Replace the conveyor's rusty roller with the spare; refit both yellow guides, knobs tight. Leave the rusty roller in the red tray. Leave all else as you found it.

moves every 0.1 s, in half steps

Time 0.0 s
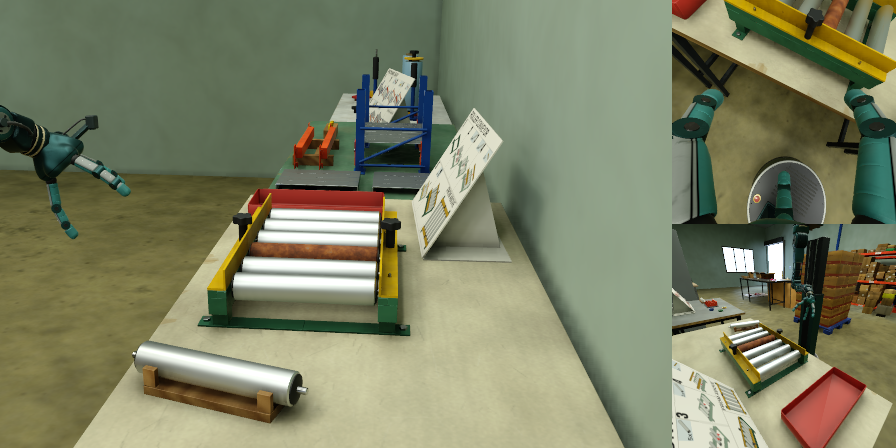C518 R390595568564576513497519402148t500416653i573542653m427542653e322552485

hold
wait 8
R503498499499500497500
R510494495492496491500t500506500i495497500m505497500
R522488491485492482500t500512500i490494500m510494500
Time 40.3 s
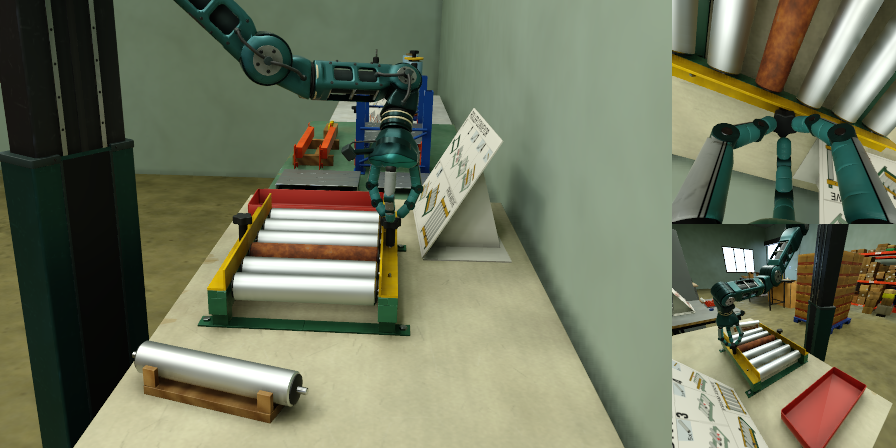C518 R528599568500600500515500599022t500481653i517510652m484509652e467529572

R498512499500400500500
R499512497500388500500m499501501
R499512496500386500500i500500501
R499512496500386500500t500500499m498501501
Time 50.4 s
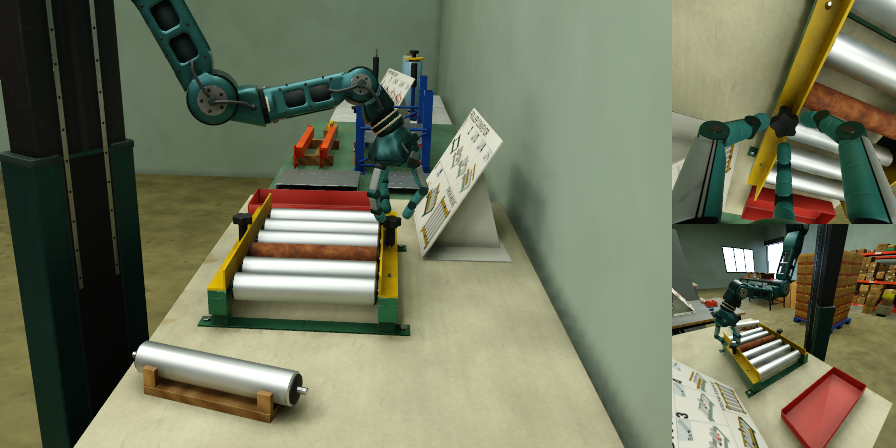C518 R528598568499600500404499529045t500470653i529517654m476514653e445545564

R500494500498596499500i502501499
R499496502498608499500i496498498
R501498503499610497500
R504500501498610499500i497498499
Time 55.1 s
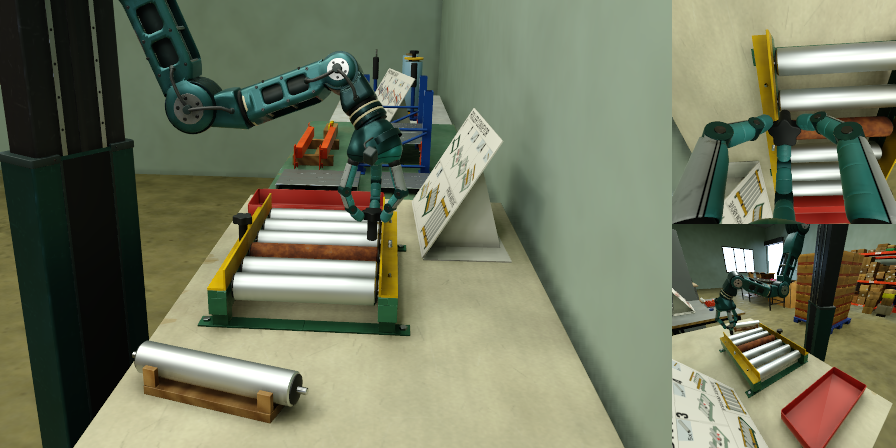C518 R516590538501600500423501564032t500476652i522513652m481511652e439547557

R463514403497550501500t500514494i483489492m517490491
R463518403497548501500t500516494i481488491m519489490
R463526405499548502500t500516493i481488490
R463538411500548500500t500514494i483489492m517490491
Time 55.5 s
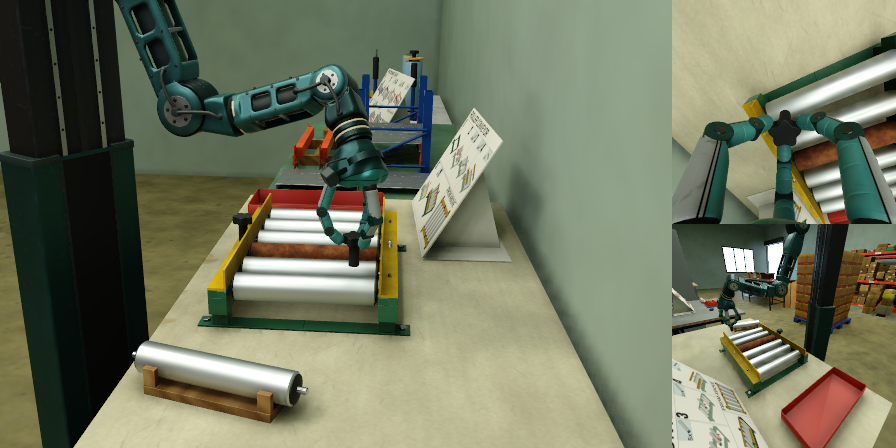C518 R508595517500600500451500587031t500476652i522513652m481511652e437548552

R464552418498550499500t500516493i482488490m519489489
R465564429498548499500i482488490
R470570439498544499500i482488491
R475572456499534502500i482488491
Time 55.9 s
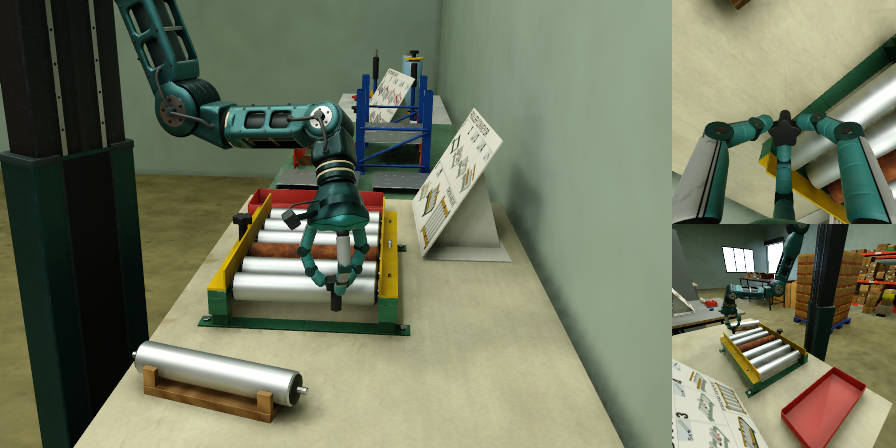C518 R501609503500600500483500599031t500476652i522513652m481511652e438547547

R486568474499522502500
R494558487498510499500
R497548497498504499500
R500536500
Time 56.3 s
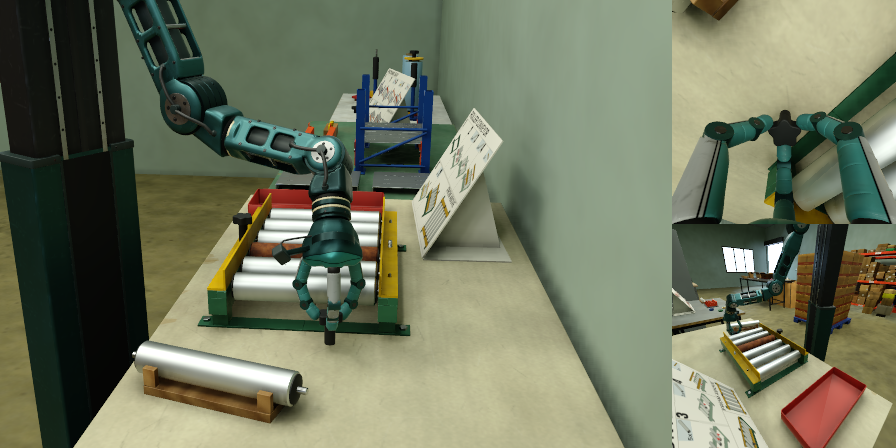C518 R500621500500600500491500600031t500476652i522513652m481511652e440546545

R501526503
R499516502t500511495i487491494m514491493
R500506500t500511496i487492495m513492494
Rt500512495i485490493m515491492
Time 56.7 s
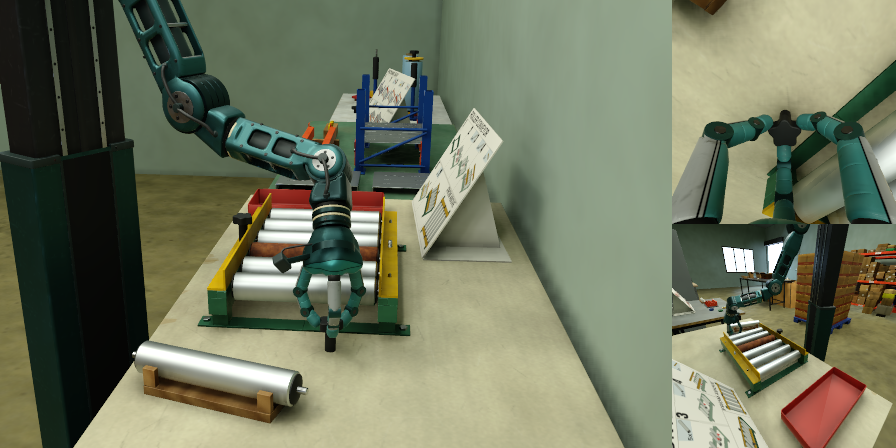C518 R500624500500600499490501600032t500476652i523513652m481511652e442545544

Rt500514494i483489492m517489491
Rt500516494i481488491m519488490
Rt500509497i489493496m511493495
Rt500501500i499499500m501499500
Rt500499500i501500500m499500500
Rt500498500i501501500m499501500
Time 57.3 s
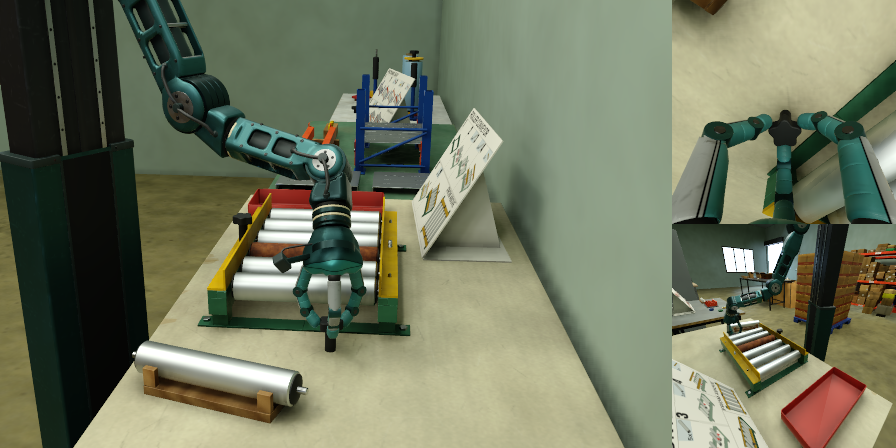C518 R500624500500600499490501600035t500475653i524514652m479512653e442545544

Rt500498500i502501500m499501500
Rt500497500i502501500m498501500
Rt500495500i504502500m494504500
hold
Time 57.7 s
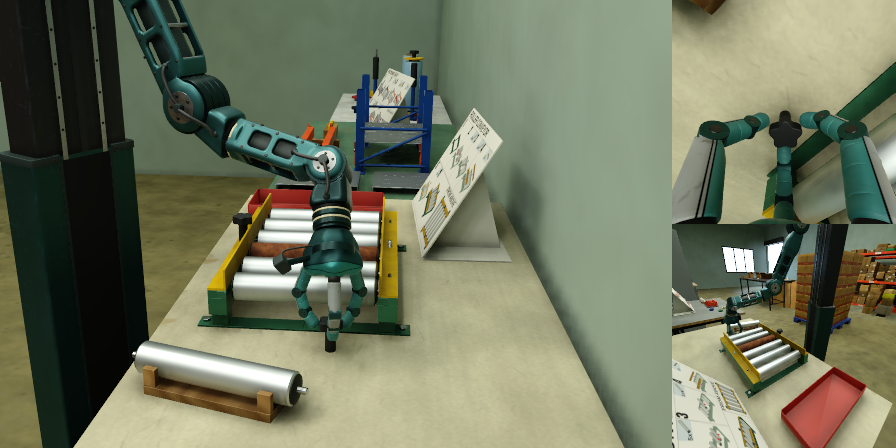C518 R500624500500600500490500600043t500470653i527515652m475514653e442545544

Ri501501500m496502500
hold
R500494500
R500480500
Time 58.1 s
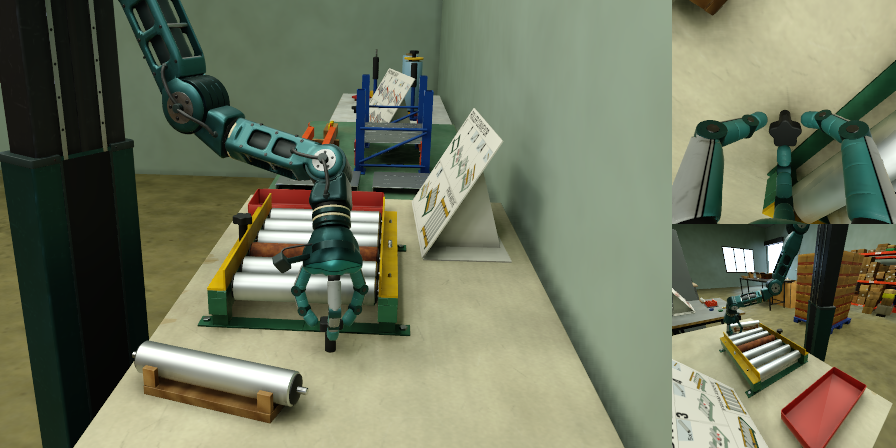C518 R500623500500600500490500600046t500469653i527516652m473516653e441545545

R500470500
R500464500
R500472500
R500486500
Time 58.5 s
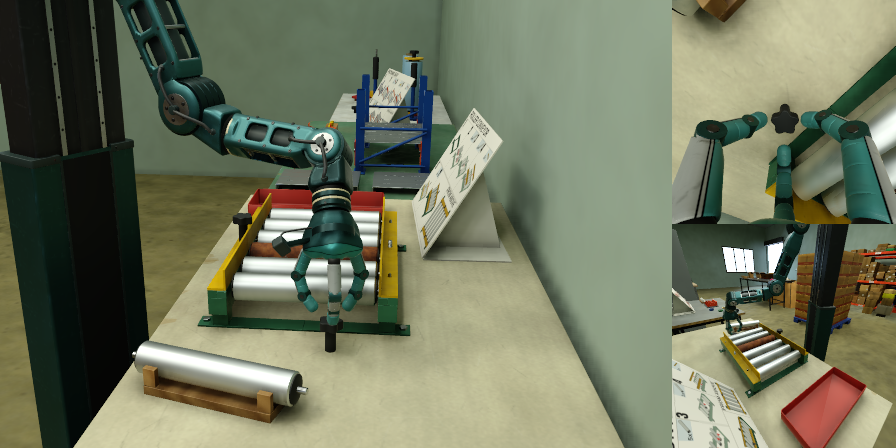C518 R500617500500600499490501600046t500469653i527516652m473516653e440546545

hold
hold
R492488512500498500500t500503500i498499500m502499500
R481472525501496498500t500509500i493496500m507496500
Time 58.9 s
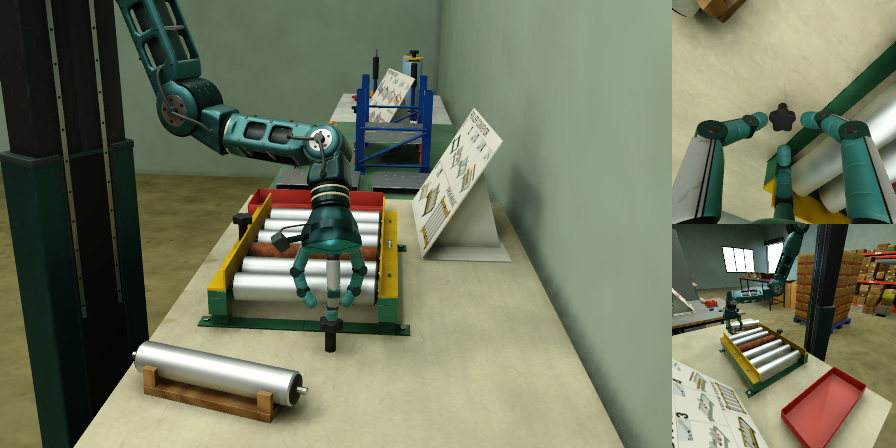C518 R499615502500600500489500599044t500470653i526515652m474515653e438546546

R466458543503492499500t500509500i492495500m508496500
R454448560503490499500t500505498i494496498m507496498
R447448575503486499500t500502500i499499500m502499500
R446454583502486501500t500503500i497498500m503498500
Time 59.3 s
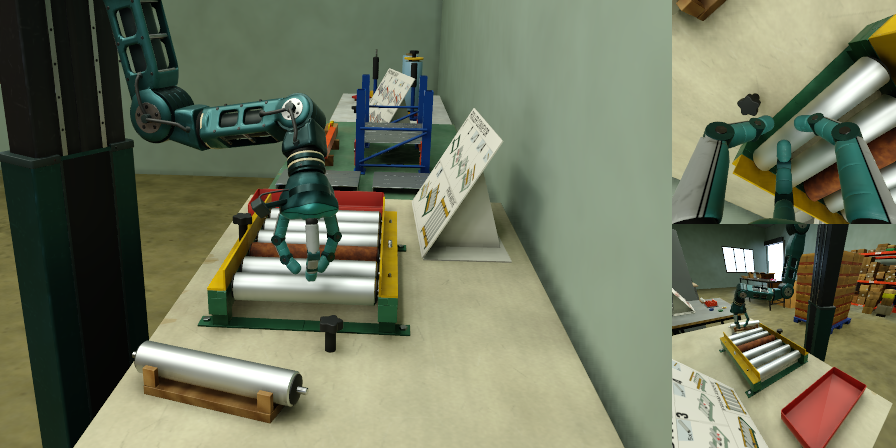C518 R489604515502600501481500598029t500478652i520512652m481511652e425551554

R446466590500486500500t500505499i494497498m506496498
R448476592499484502500t500501500i499500500m501499500
R446482596501484503500t500501499i498499499m502499499
R448482596501484503500t500506498i493496497m508496497
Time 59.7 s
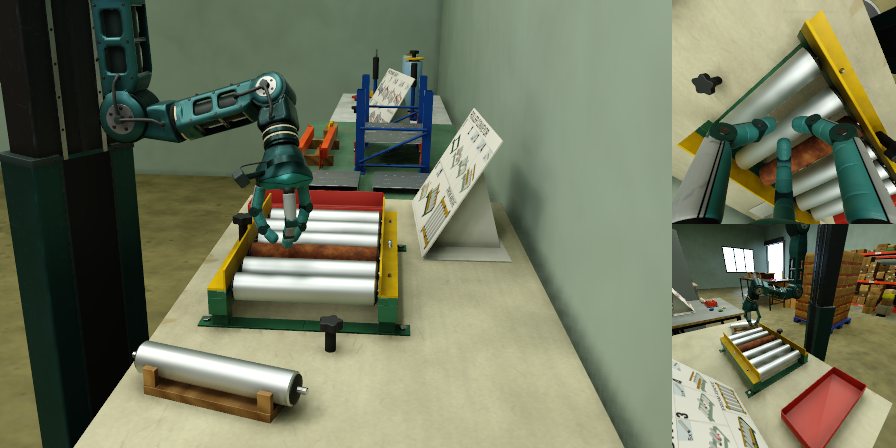C518 R479599533501600500472500596022t500480652i517510651m484509652e409552559

R446484596502484501500t500501500i500500501m501500500
R446484596502484501500t500504499i494497498m506496498
R446486596501486503500t500497502i503502503m495503503
R446488596501486503500
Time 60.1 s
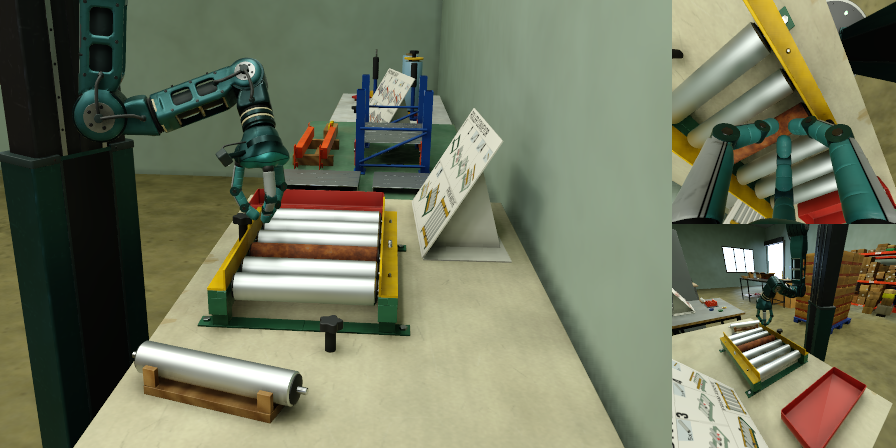C518 R466595556501600499460501592016t500483652i514508651m487508651e397552557

R448496592501488503500i504502502m495503502
R451500587502490501500
R462502567502492501500t500499500
R476504547502494501500
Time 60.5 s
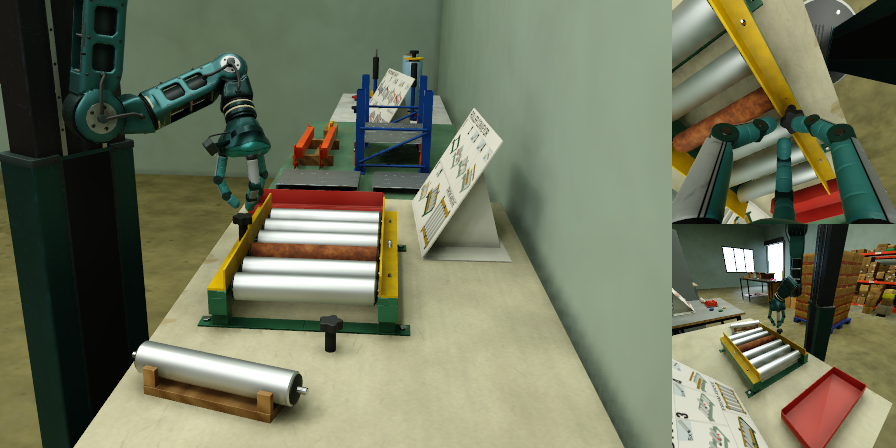C518 R457595572501600499454501589022t500481652i517510653m483510653e396551550

R487504525
R496502511
R499500504
R499500502
hold
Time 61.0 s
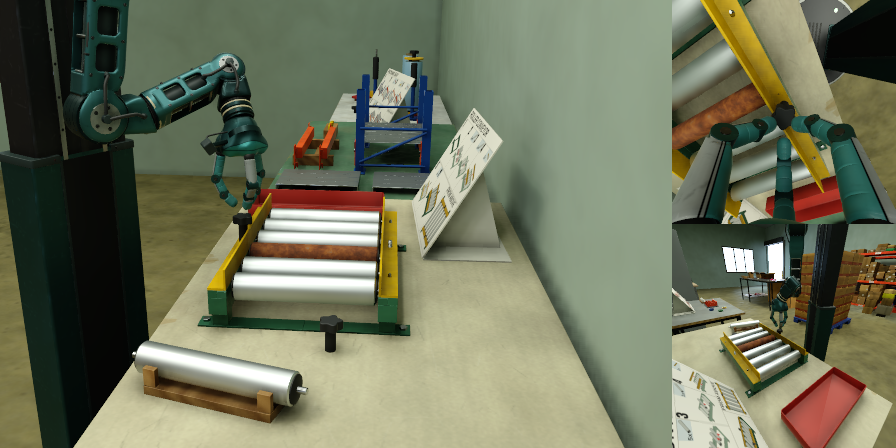C518 R456595574500600500453500588022t500481652i517510653m483510653e397551549

hold
R498514499
R499528497
R499528497
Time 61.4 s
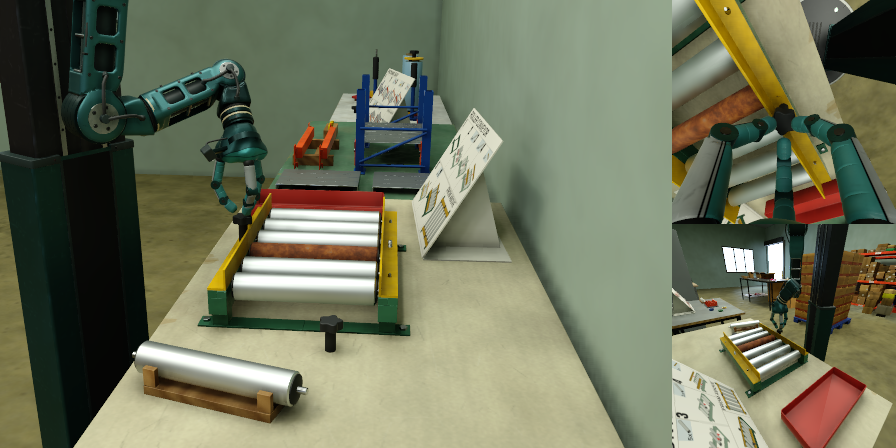C518 R456599574500600500453500588022t500481652i517510653m483510653e396551549

R501520498500492500500
R500512500500456500500
R501510498500414500500
R501510498500392500500
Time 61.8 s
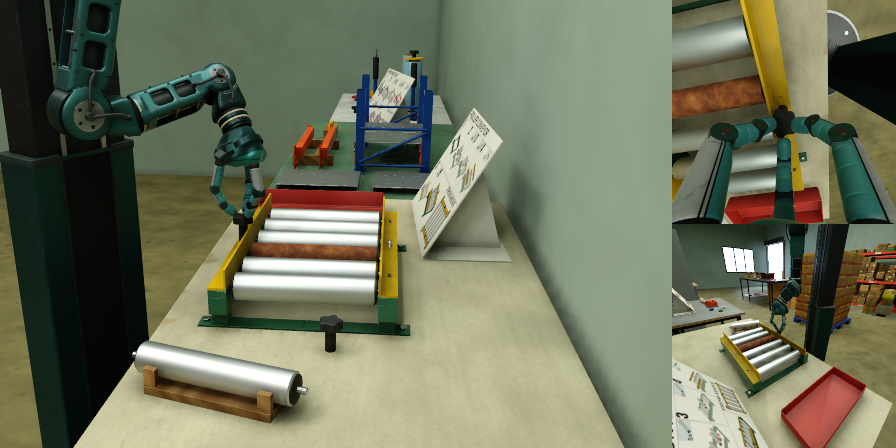C518 R455600574499600500421500562022t500481652i516509651m483510653e392549545

R503510499500390500500i501501502
R503510499502400501500
R503510499503410499500i501501503
R503506499501428496500
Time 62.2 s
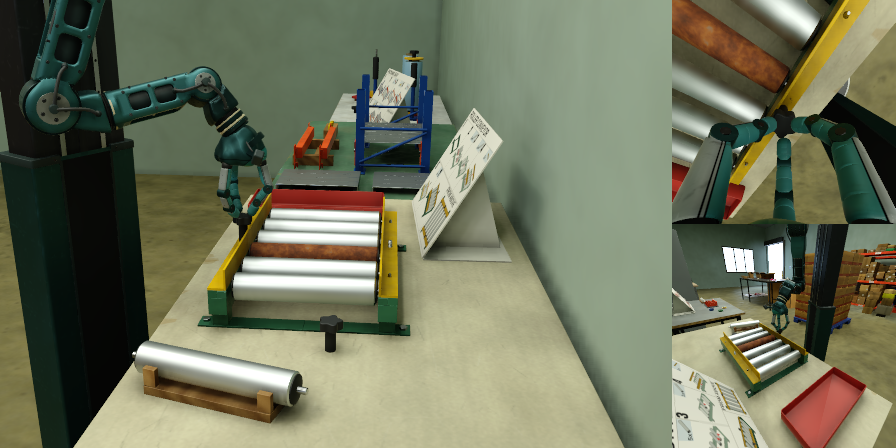C518 R455600574499600499400499497022t500481652i516509651m483510653e380546544

R504496501501460496500
R504490501503498499500
R503492499502542501500
R502496501500572500500i500500499
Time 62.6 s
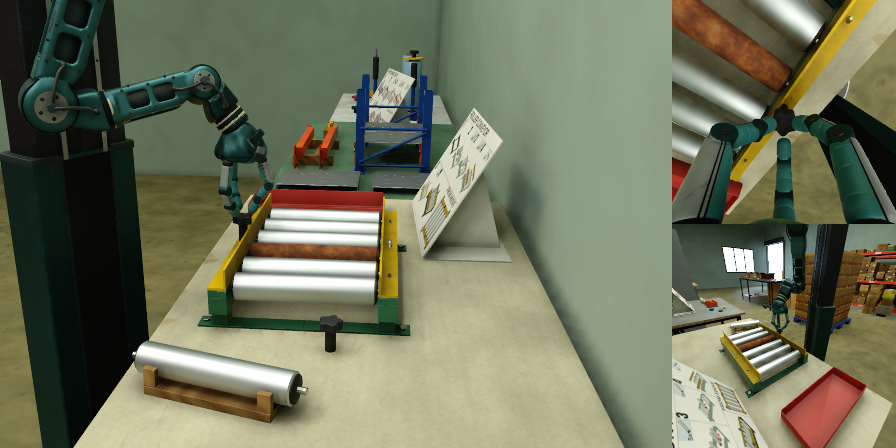C518 R455598574499600500400499507023t500481652i518510654m483510653e379545544

R502498501501592498500
R500498500500604500500i499500499
R502498501498610499500
R503500503498610499500
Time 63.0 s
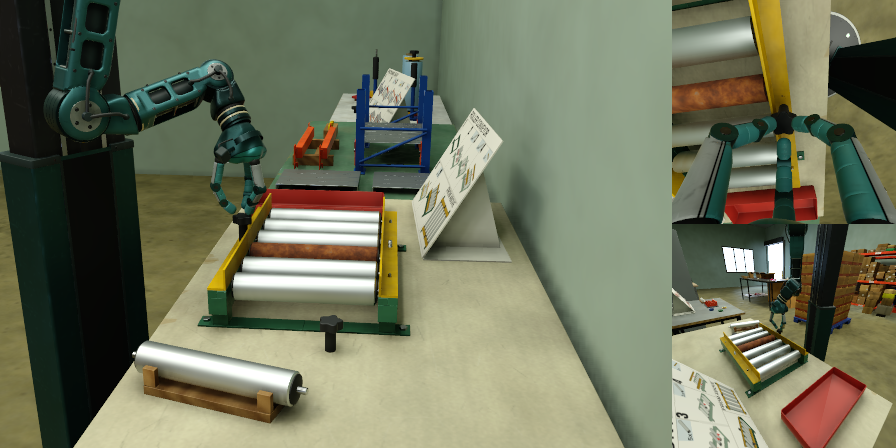C518 R456598574501600500432500574023t500481652i517510653m483510653e391549544

R501508503497578501500
R500518500499534502500
R498518499499476502500
R498512499500424500500
